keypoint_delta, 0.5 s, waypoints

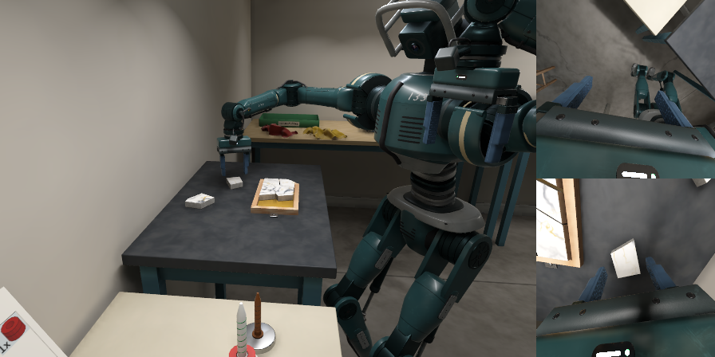R -114 389 1148, 0 100 0, -95 0 -31, 69. L 312 136 544, 0 100 0, -37 0 93, 110. Base. Camera 444, 0 34 94, 100 -1 0

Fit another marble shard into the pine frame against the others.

R495523506495501496503501502 L500500500 B500500500
